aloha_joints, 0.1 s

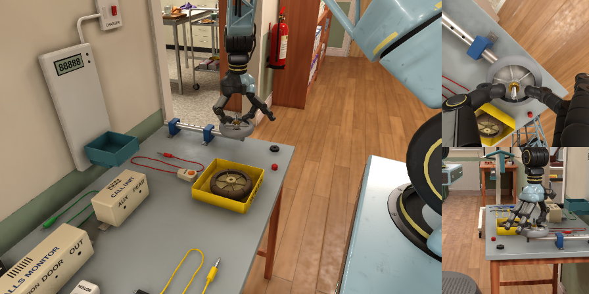R joints 26 48 -22 97 25 41 76, 589 -462 99, 0 0 -100, -71 -70 0, 34, tips 0 -30 158, 30 118 162, 0 27 160, -30 119 161. Torso joints 512. Camera 194 363 563, 42 -74 -53, -88 -48 -2
[0.448, 0.830, -0.379, 1.685, 0.428, 0.715, 1.320, 0.22, 0.000, -0.030, 0.158, 0.030, 0.118, 0.162, 0.000, 0.027, 0.160, -0.030, 0.119, 0.161, 0.512]

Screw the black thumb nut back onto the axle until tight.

[0.447, 0.829, -0.379, 1.685, 0.428, 0.715, 1.320, 0.22, 0.000, -0.029, 0.159, 0.030, 0.124, 0.157, 0.000, 0.027, 0.160, -0.030, 0.124, 0.157, 0.512]
